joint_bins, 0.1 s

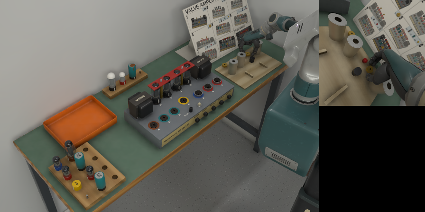R joints 65 76 -87 46 137 -51 -68, 495 -625 29, 0 0 -100, 95 31 0, 32, tips 15 23 124, 23 71 125, 7 71 125, -10 40 66, -22 39 59. Torso joints 672. Base. Camera -108 866 1175, 44 -56 -70, -79 -62 0

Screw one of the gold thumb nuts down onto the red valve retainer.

128 128 128 128 128 128 128 70 128 129 128 128 128 128 128 127 128 128 128 128 128 128 128 128 128 128 128
